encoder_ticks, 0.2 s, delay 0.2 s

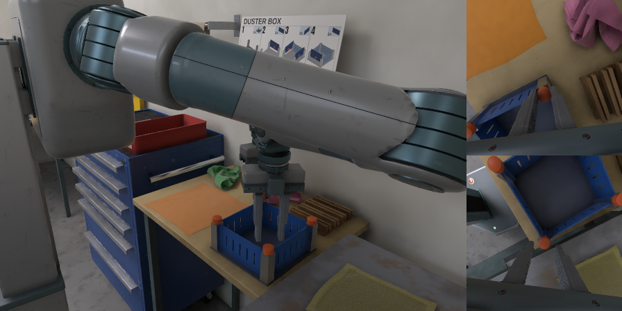R joints 71 62 -101 143 63 -81 24, 353 -279 984, 0 0 -100, 87 -50 -1, 41. L joints 66 8 -89 98 -114 90 -10, 502 -70 950, 1 0 -100, 99 -17 1, 25. Torso joints 877. Base. Camera -95 -774 1428, 54 77 -36, 82 -57 1
2861,2752,897,3672,2760,1128,2319,41,2804,2143,1031,3165,751,3074,1934,25,877,0,0,2048

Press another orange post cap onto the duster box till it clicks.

2861,2753,897,3672,2759,1129,2319,41,2806,2143,1033,3166,754,3077,1934,15,877,0,0,2048
